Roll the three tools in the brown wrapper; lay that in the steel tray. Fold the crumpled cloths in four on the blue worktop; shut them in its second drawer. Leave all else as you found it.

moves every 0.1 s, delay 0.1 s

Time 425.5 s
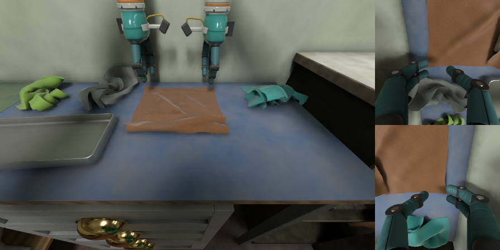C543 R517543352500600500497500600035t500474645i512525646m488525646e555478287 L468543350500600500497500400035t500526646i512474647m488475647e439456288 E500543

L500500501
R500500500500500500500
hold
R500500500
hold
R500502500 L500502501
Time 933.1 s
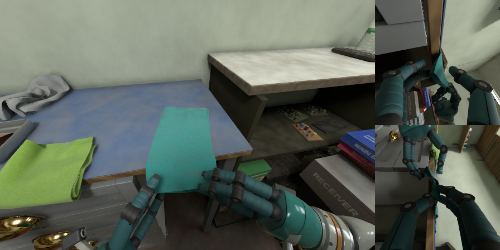C540 R511557277408495539502400491000t500494646i512506647m488507648e607536197 L486562277543475587507405470044t500531645i512470646m488470647e408525235 E489540

Lm500505500
Lt500495500i500505500m500506500
Lt500495500i500505500m500505500
Lm500506500
Lt500496500i500504500m500506500
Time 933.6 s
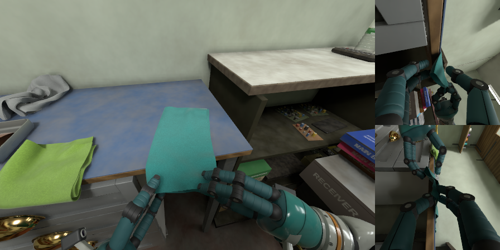C540 R511557277408495539502400491000t500494646i512506647m488507648e607536197 L486562277543475587507405470029t500524645i512477646m488478647e408524235 E489540

Lt500496500i500504500m500506500
Lt500496500i500504500m500506500
Lt500496500i500504500m500506500
Lt500496500i500504500m500506499
Lt500496500i500504500m500506499
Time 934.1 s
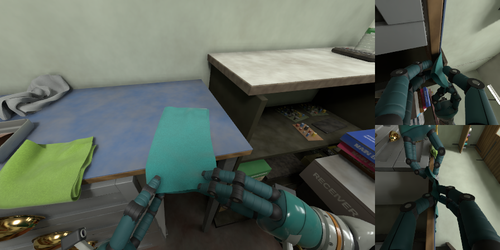C540 R511557277408495539502400491000t500494646i512506647m488507648e607536197 L486562277543475587507405470016t500518645i512483646m488487647e408524235 E489540

Lt500496500i500504500m500505500
Lt500496500i500504500m500504500
Lt500496500i500505500m500504500
Lt500496500i500505500m500505500
Lt500496500i500505500m500505500
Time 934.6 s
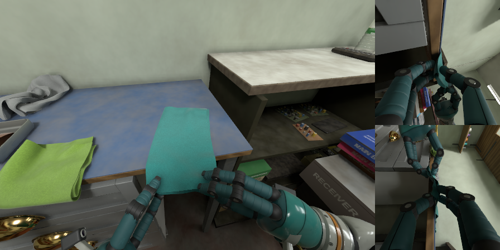C540 R511557277408495539502400491000t500494646i512506647m488507648e607536197 L486562277543475587507405470004t500512645i512489646m488494647e408524235 E489540

Lt500495500i500505500m500505500
Lt500494500i500505500
Lt500496499i500506500
Lt500499499i500506500
Lt500493497i500504498m500506497
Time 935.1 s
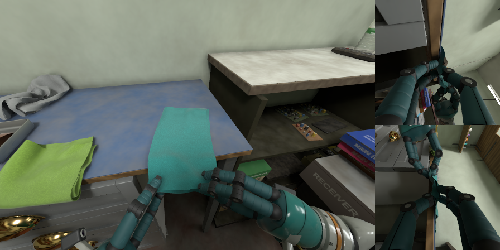C540 R511557277408495539502400491000t500494646i512506647m488507648e607536197 L486562277543475587507405470000t500510647i512494647m488495648e408524235 E489540

Lt500486494i500508496m500511495
Lt500480490i500512493m500515492
Lt500479490i500513493m500517492
hold
Lt500480490
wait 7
L500499500
hold
L500499500
hold
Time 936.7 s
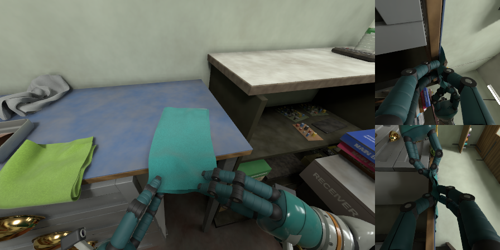C540 R511557277408495539502400491000t500494646i512506647m488507648e607536197 L486562277543475587507405470000t500508646i512496647m488496648e408524235 E489540

hold
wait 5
R500498500498501500500 L500495499494501499500e495491505
R500496501497501499500 L500489498489502498500
R500496501496501499500 L500487498487502497500
R500496501496501499500 L500489498486503497500
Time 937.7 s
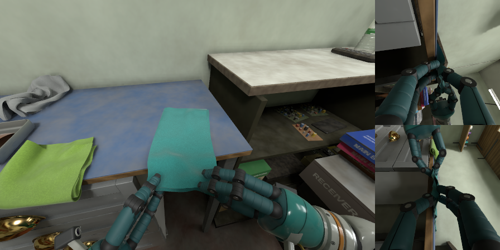C540 R511556277408497540501400495000t500494646i512506647m488507648e609535198 L486559276544486589504402482000t500508646i512496647m488496648e404520237 E489540

R500495501496501499500 L500488498486503498500
R500494502496501499500 L500487499487503498500
R500491505493501499500 L500486503488504497500
R499487508490500498500 L499485508488505497500e488473512
R499485510489500497500 L499484510489506497500e488469513
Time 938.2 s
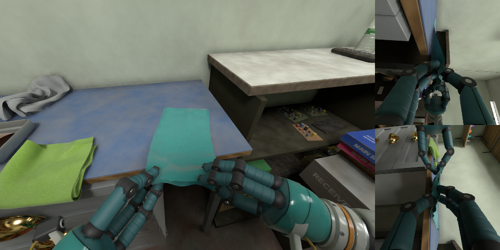C540 R511552279409503542499400505000t500494646i512506647m488507648e614533202 L486553277549503587499400504000t500508646i512496647m488496648e397511239 E489540

R499485511489501497500 L499485510489506496500e488469511
R499485511489502498500 L498485510489506496500
R500485510489501498500 L498485510489506497500
R500485510488501497500 L498484510489506497500
R500485512488501497500 L498483511489505497500
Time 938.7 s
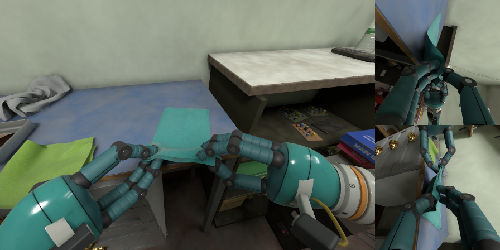C540 R510544284410516541495403525000t500494646i512506647m488507648e627520226 L486545282559517579494403525000t500508646i512496647m488496648e391494245 E489540

R500481515488501497500 L498480513488504496500
R500477517487501497500 L499477516486503496500
R500475518486501496500 L499475518486502496500m500517491
R500476519486500496500 L499474518486502496500e497458503
R500476519486500496500 L498474517486502496500
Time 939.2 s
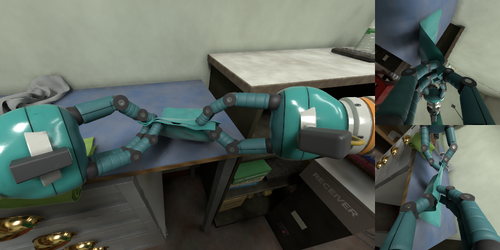C540 R510532294413532537489414550000t500494646i512506647m488507648e631492257 L485533291566532568489414550000t500508646i512496647m488496648e386470247 E489540

R500475520486501496500 L498474517486502496500
R499475519486501496500 L498475517486502496500
R499475519486501496500 L498475518486502496500
R499477518487501496500 L497476516488501497500
R498478517490501496500 L496478514490500498500
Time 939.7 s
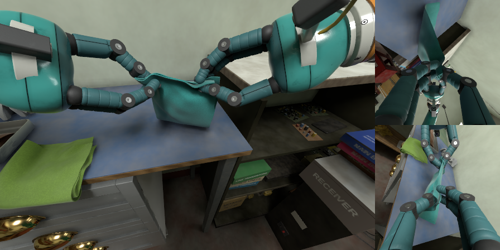C540 R509520303416545529486429569000t500494646i512506647m488507648e627470270 L485521299571542557486429569000t500508646i512496647m488496648e385455246 E489540

R497480515491501496500 L496480513491500498500
R498482513492501497500 L496481512492500498500
R497483512493500497500 L496483512493500498500
R497484512493500497500 L496484511493500499500
R497484513493501497500 L495484512493500499500
